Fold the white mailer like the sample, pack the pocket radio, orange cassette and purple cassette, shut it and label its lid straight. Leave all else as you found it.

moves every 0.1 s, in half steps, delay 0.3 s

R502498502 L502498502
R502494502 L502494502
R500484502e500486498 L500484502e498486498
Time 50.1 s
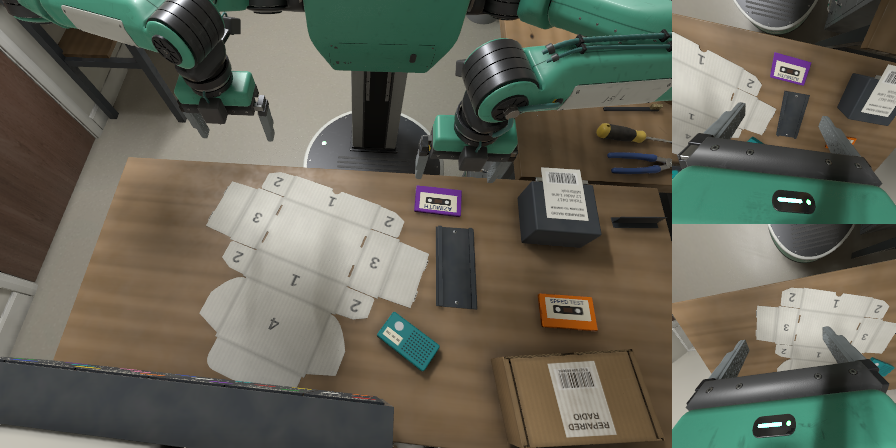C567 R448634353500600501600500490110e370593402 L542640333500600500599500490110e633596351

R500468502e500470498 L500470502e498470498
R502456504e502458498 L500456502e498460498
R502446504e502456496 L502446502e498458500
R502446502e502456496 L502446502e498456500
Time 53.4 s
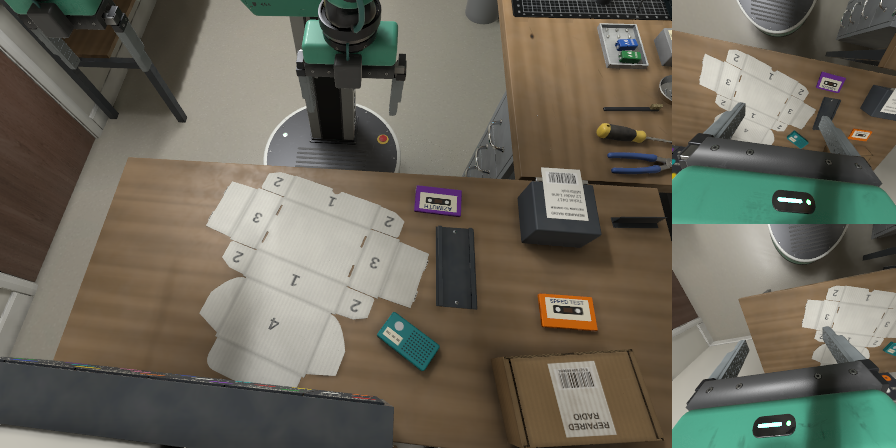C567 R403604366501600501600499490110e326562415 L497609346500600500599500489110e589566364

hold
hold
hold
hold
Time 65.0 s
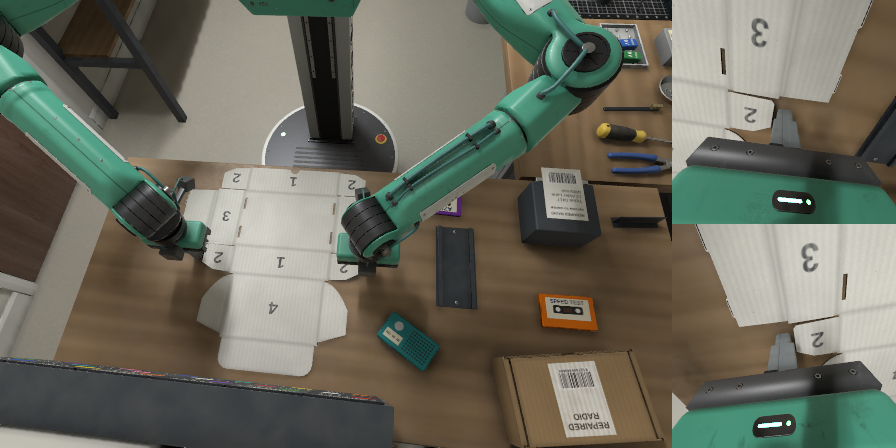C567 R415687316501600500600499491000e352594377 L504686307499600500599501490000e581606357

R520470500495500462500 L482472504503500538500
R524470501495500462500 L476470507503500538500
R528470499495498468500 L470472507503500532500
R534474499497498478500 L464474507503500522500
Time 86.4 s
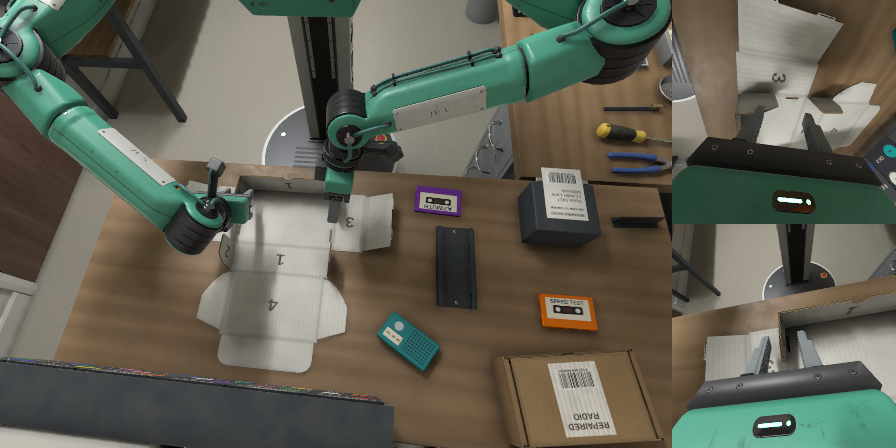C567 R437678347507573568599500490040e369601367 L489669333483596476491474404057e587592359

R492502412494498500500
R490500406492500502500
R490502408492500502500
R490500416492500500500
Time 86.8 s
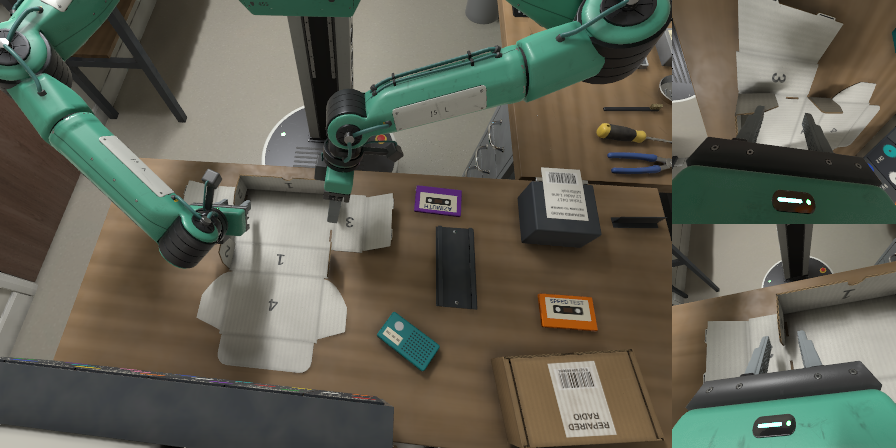C567 R436678336507575566599500490040e377601364 L489669333483596476491474404057e587592359

R492502434494500500500
R495502458
hold
hold
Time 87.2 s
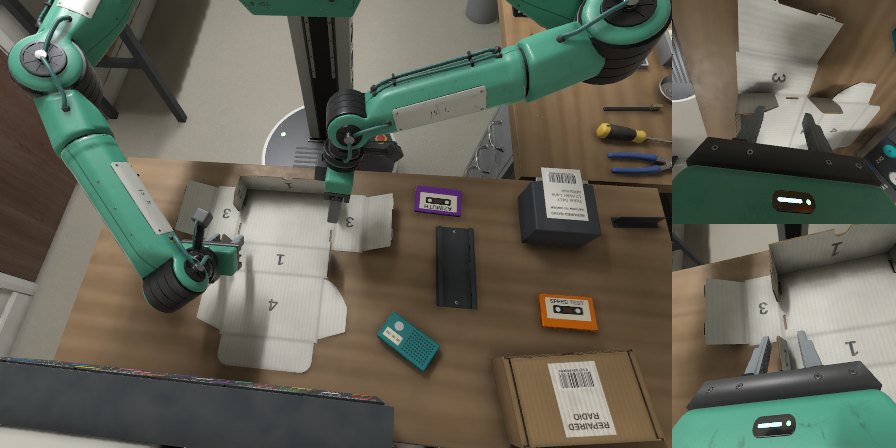C567 R434678317506578562599500490040e390604361 L489669333483596476491474404057e587592359

hold
R498498502498500500460
hold
hold
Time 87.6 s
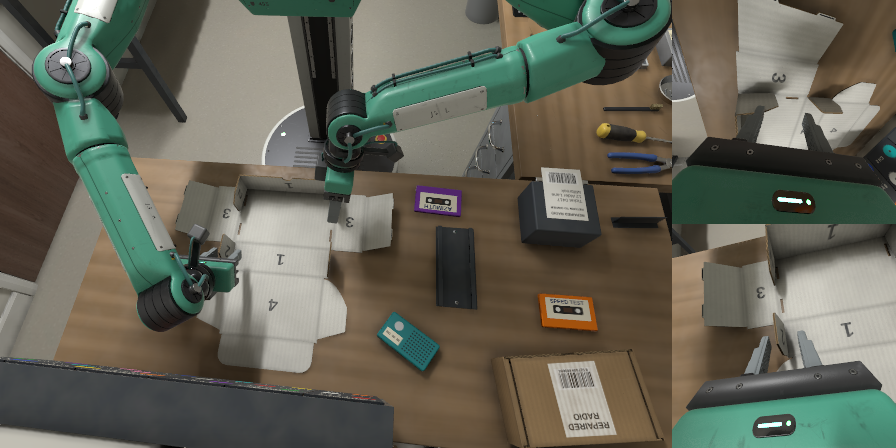C567 R434679313506579562599500490040e393605360 L489669333483596476491474404057e587592359

hold
hold
hold
R500496504492500502500
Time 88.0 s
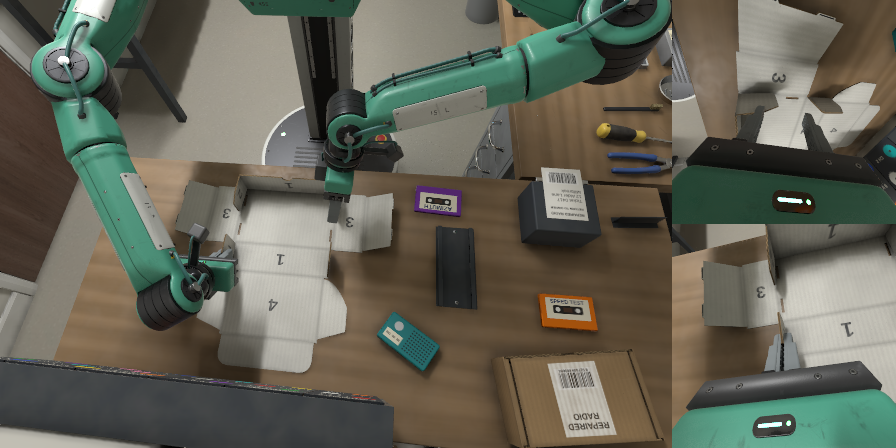C567 R434679313506579561599500490002e393605360 L489669333483596476491474404057e587592359

R500492508476500503500
R500488514464500505500
R498488516462500503500e430450518
R500488516462498503500e440452517
R502490516462498503500e450454519
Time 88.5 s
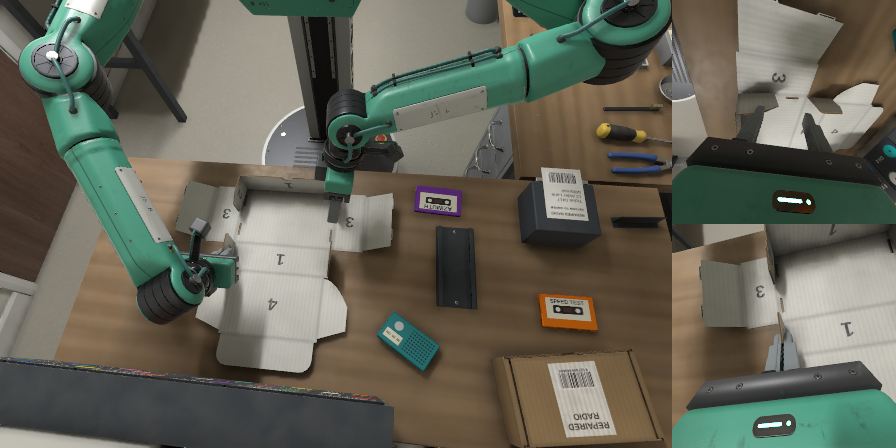C567 R434678314505585552599500490002e383599362 L489669333483596476491474404057e587592359

R502492516462500505500e454460521
R502492518462500503500e460466519
R502492518462498503500
R502494518462498503500
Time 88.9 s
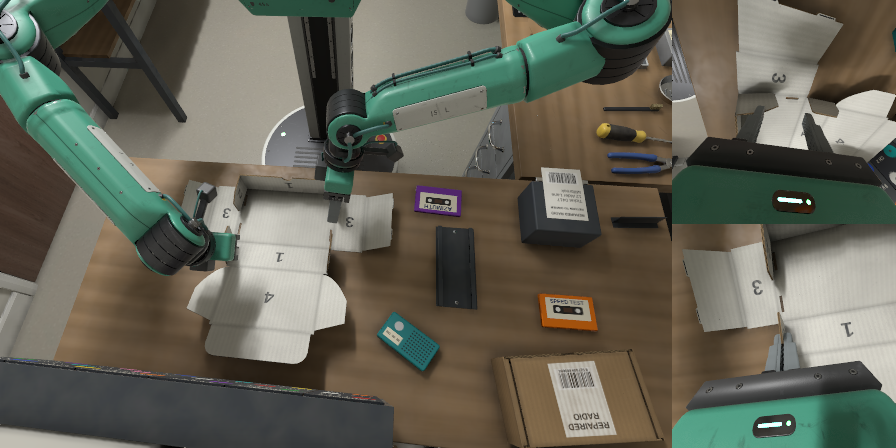C567 R434676317502596526599501490002e371588366 L489669333483596476491474404057e587592359

R502496516462500503500
R500498516462500505500
R500498516462500505500
R500500518462500505500
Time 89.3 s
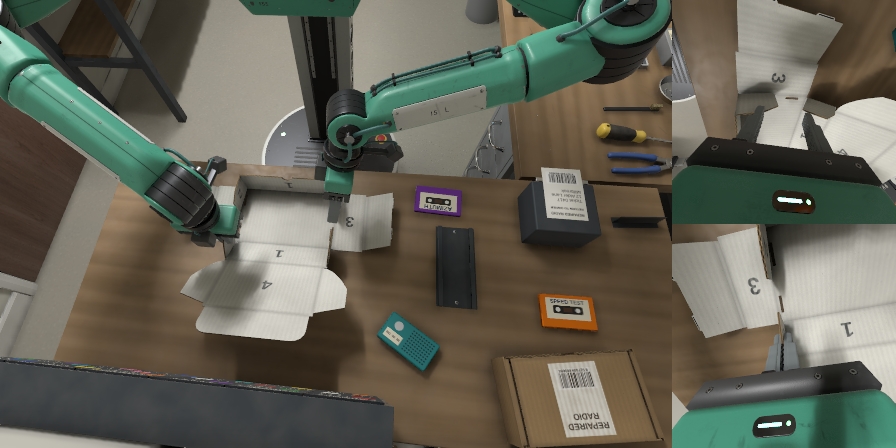C567 R434675320499600498599500490002e364581371 L489669333483596476491474404057e587592359

R500500516462498505500
R500502516462498505500
R500504516462498503500
R500504516462500503500
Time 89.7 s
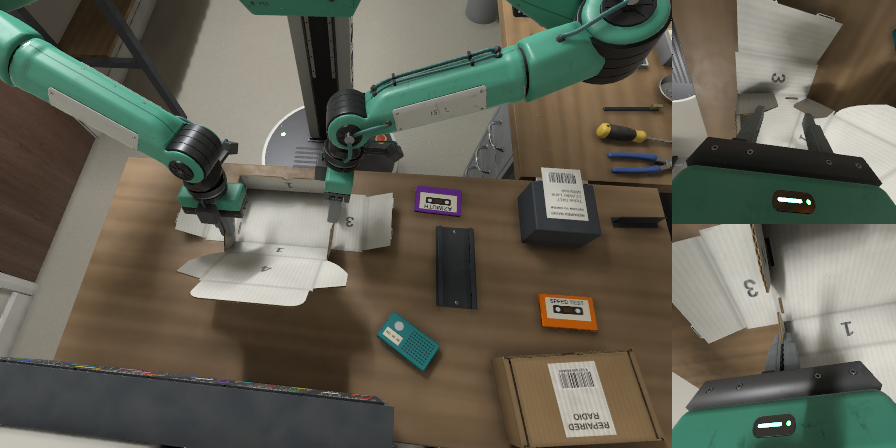C567 R435675323496596471599501489002e361577373 L489669333483596476491474404057e587592359

R500506514462500505500
R502506514462500505500
R500508514462500505500 L500510502506500498500
R500510512462498505500 L500514502520500498500
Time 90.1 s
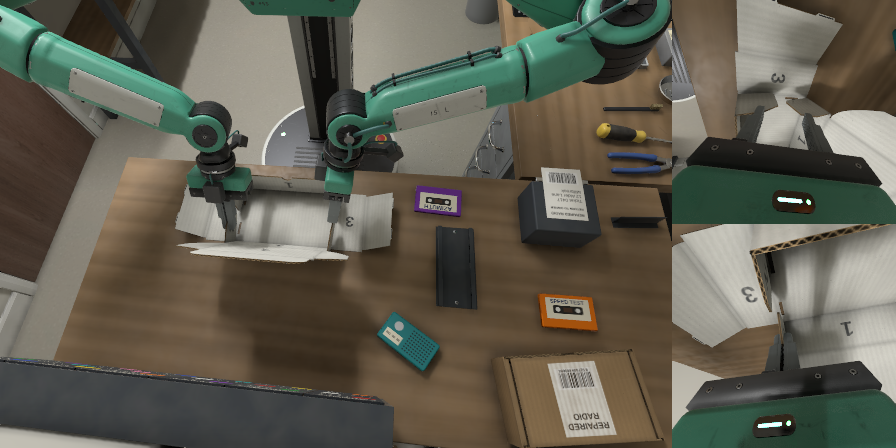C567 R435675327494584446599500489002e360581373 L489669333483596476491474404057e587592359

R500508510470498503500 L500516502528500497500
R500504504484500500500 L500518502530500495500
L500518504524500497497
R500500500 L500516504516500500500e486506492
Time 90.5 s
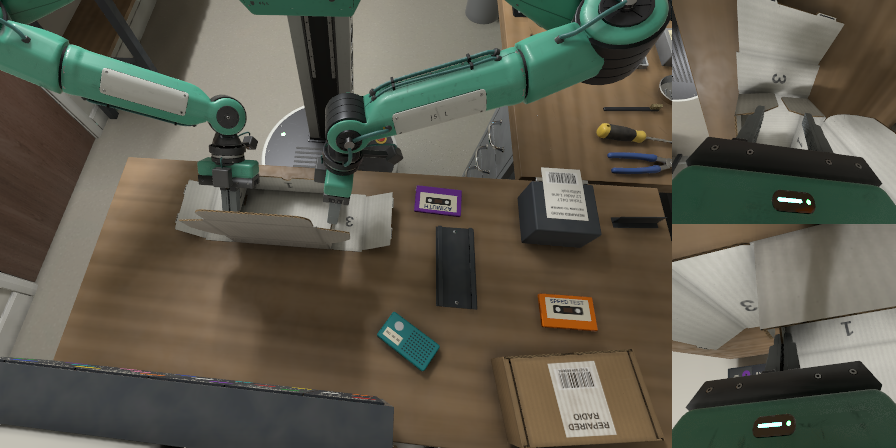C567 R435677330492565425599500490002e362590371 L489670333484598485491483402057e585592358

Re504496498 L500514504508500500500e492504496
L500514504504500498500
hold
hold
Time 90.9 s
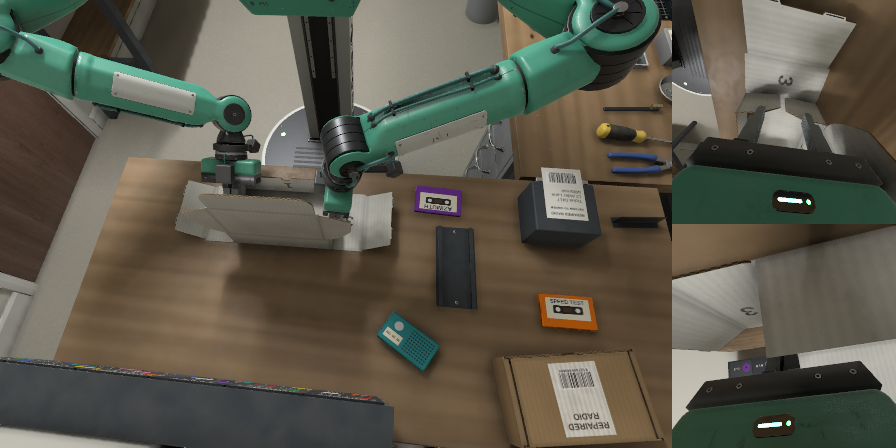C567 R435677330492562422599500489002e362591370 L488671333485599500490498400054e583592357

hold
hold
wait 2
R500498498
hold
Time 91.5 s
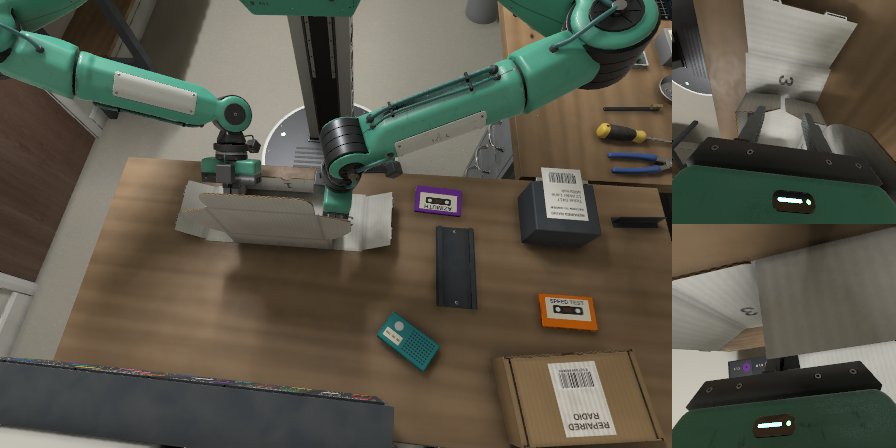C567 R435677330492562422599500489002e363591370 L488671333486599500491498400054e583592357

hold
R500500500
hold
R500500502502500500522
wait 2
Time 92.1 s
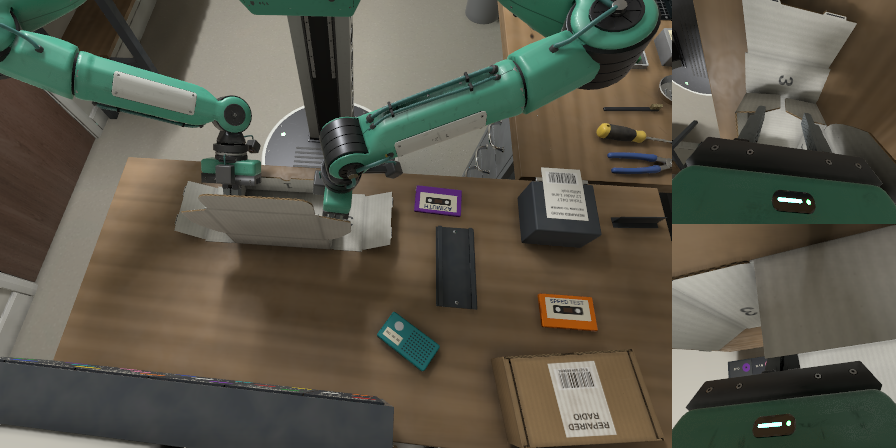C567 R435677329492562422599500489002e363590370 L488671333486599500491498400054e583592357

R500498500500500500500
R500500502502500500500
R500508508514500500500
R502514514526500497500
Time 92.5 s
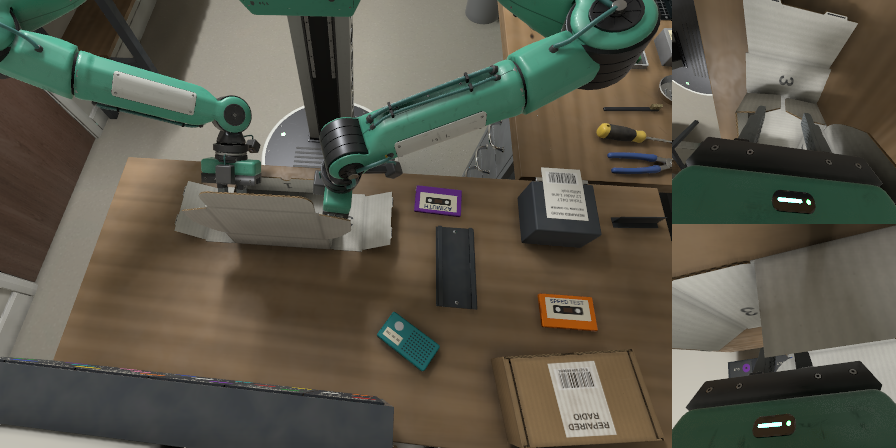C567 R435677330492563423599500489024e363590370 L488671333486599500491499400054e583592357

R502516518532500495500
R502516520532500495500
R502516520532500497500
R502516520530500497500
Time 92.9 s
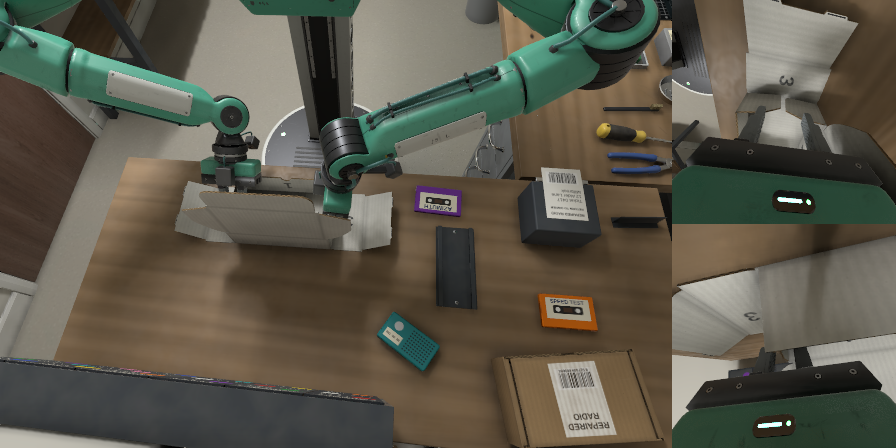C567 R435680332493574433599500489024e361588371 L488671333486599500490499400054e583592357

R502508514520500498500
hold
hold
R500500500500500500476
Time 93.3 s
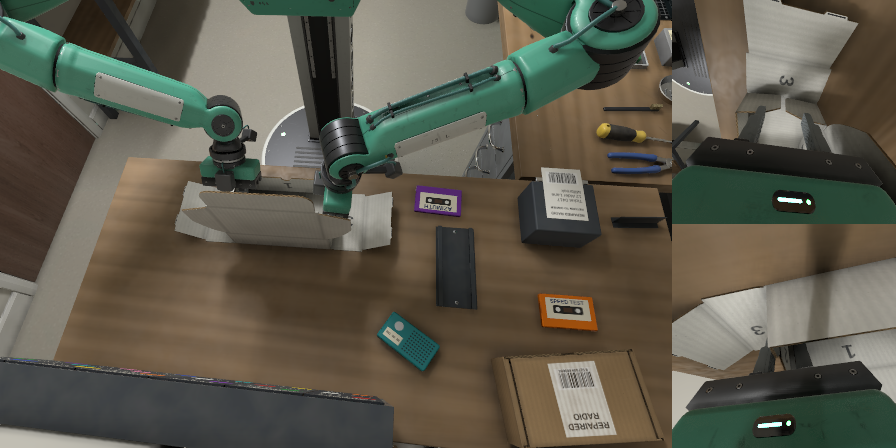C567 R436683336494586449599501489024e361585372 L488671333486599500490499400054e583593357

hold
hold
hold
L502508502
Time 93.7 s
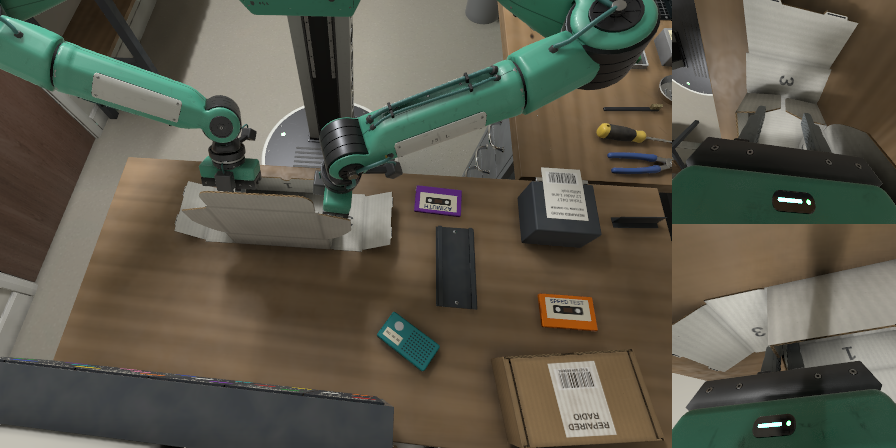C567 R436683336495586450599500490003e360585372 L488671333486599500490499400053e583592357

L504480502502494500500
L506452502504484500500
L506438502504474500500
L506444504504466498460
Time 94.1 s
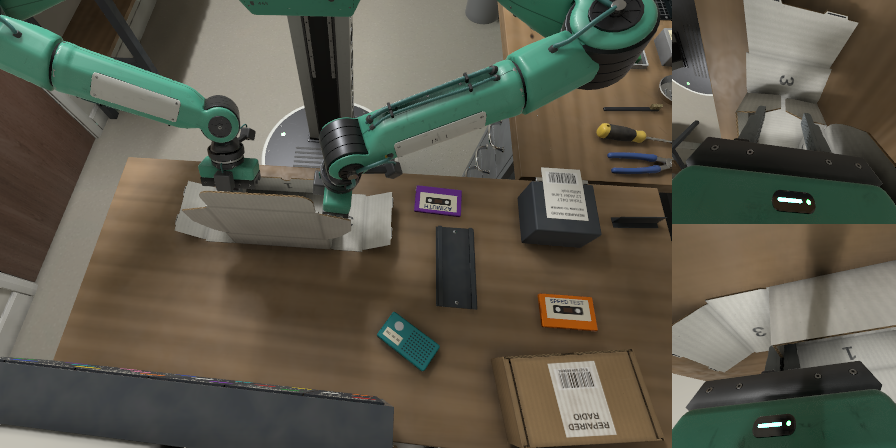C567 R436683336495586450599500490002e360585372 L489670333486599501492500400054e584592357

L506454502506462498460e506476504
L508460502506462500460e508478506
L510466500506462500473e508482506
L514472500506462500500e512488508
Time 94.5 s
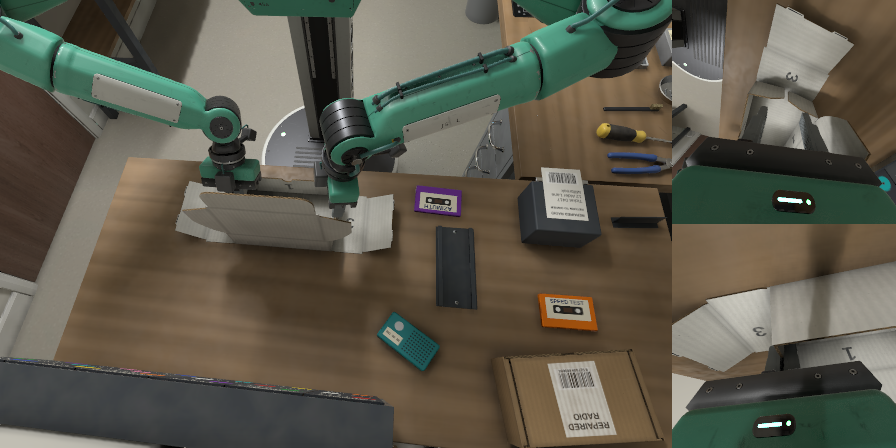C567 R436683336494586450599500489002e361585372 L490659333486599501515503401027e586586358

L516480500506460500500e512494508
L518488502506462500500e516496510
L520494502506462502500e518496512
L524500499506462502500
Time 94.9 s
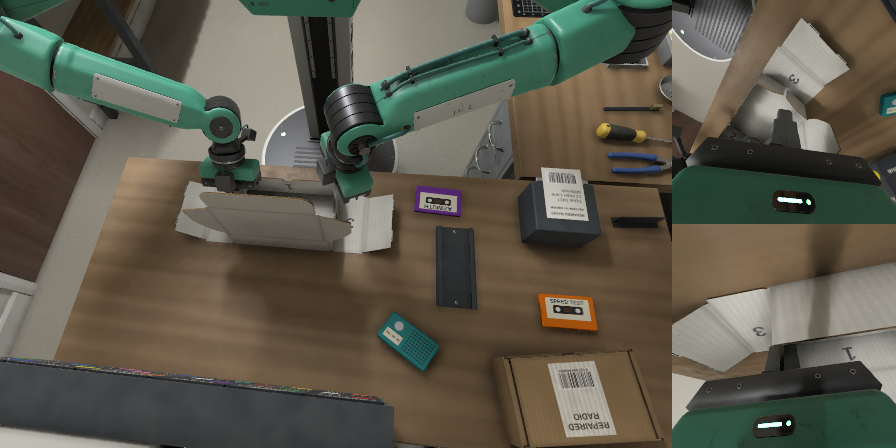C567 R436683336494586450599500489002e361585372 L493653333486599501543507410000e588583360

L526504499508462502500
L526506499508462502500
L526506499506462502500
L524506499506462502500
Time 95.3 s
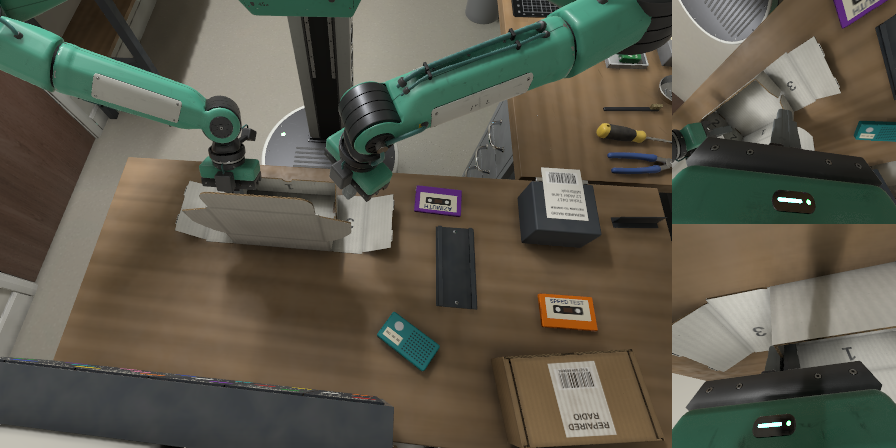C567 R436683336494586450599500489002e361585372 L498653332484599502566512426000e593583363

L524506499506462502500
L524506499506464502500
L526506499506464502500e516500514
L526506499508462502500
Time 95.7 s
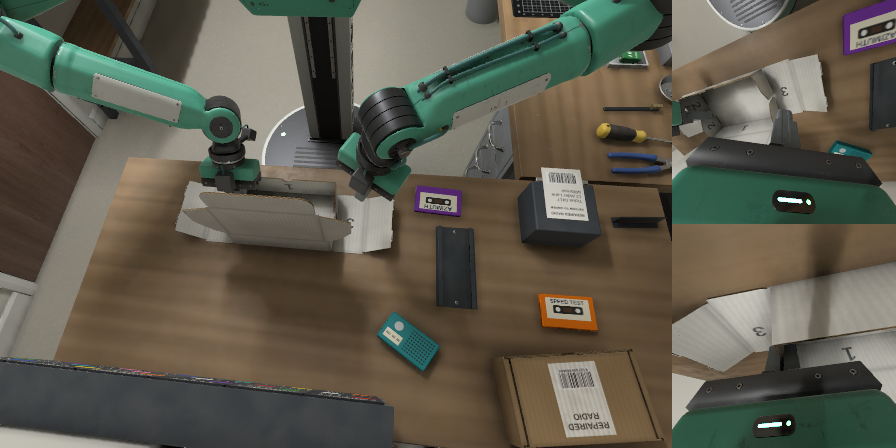C567 R436683336494586450599500489002e361585372 L503654332482598503584517449000e598585366

L528508499508462502500
L534518499506464502500
L548540497504472502500
L560562497504482504500
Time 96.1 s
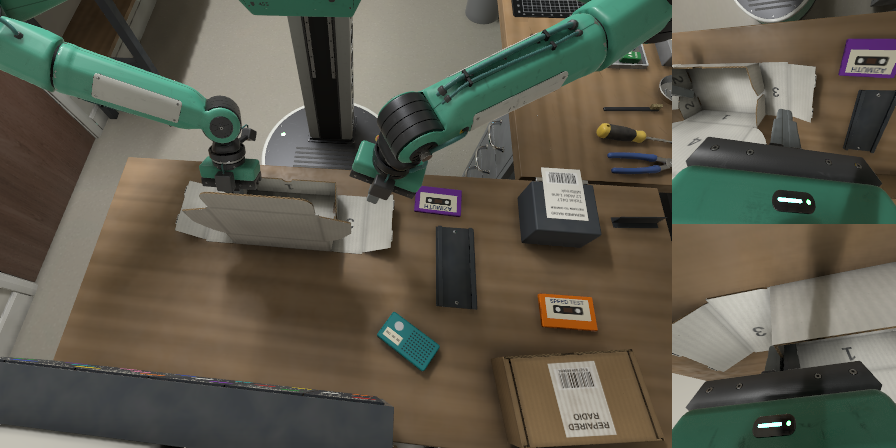C567 R436683336494586450599500489002e361585372 L510656331480598503596520478000e602585370

L560580497502490508500
L552582495500498510500e529534529
L530570499500500514500
L508552502502500514500
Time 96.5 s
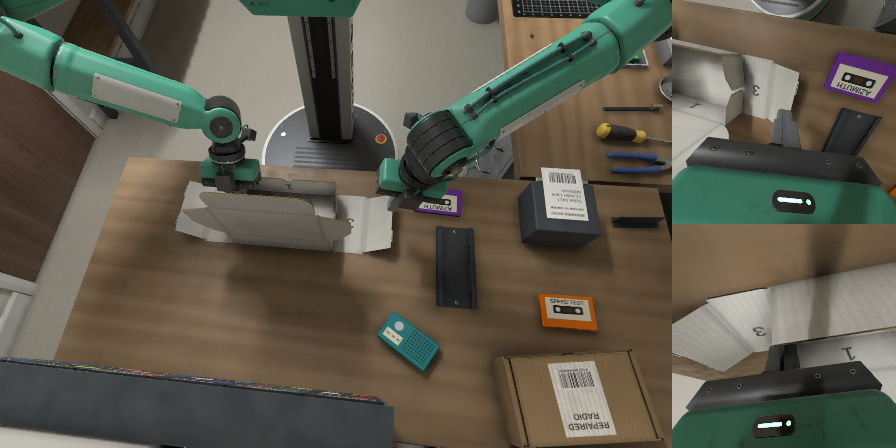C567 R436683336494586450599500489002e361585372 L521668330476597503597524491000e610592377

L498530502502500510500
L496512500500500506500
L498502502
hold
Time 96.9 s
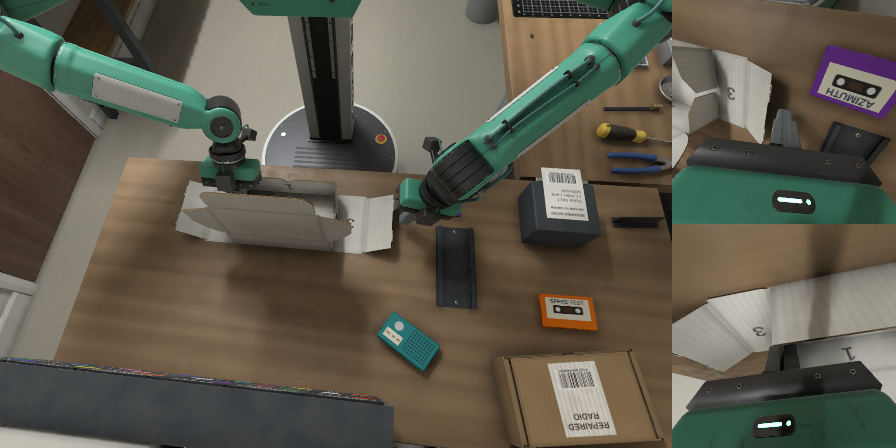C567 R436683336494586450599500489002e361585372 L524680330467594504594533491000e613597381

L500498502
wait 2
L498498502
L490498498
L474500495498502500500
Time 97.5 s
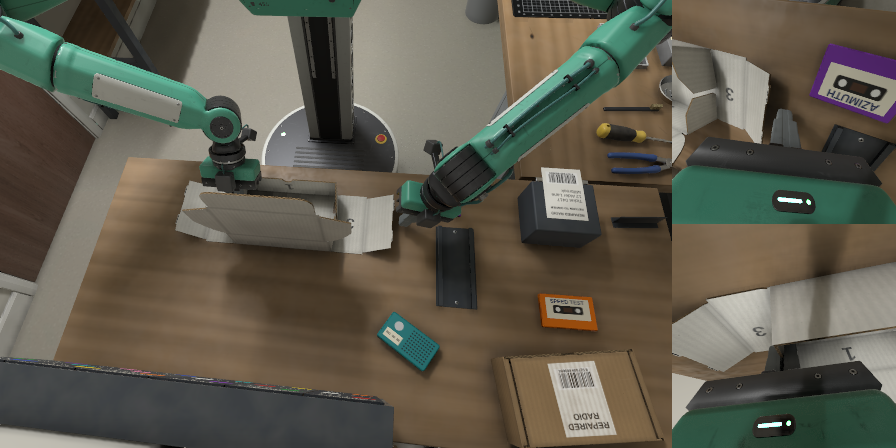C567 R436683336494586450599500489002e361585372 L524681330466594504594534491000e613598381

L462496495
L458490501500502500500
L458492505500502492500
L456506507497500478500e447484447
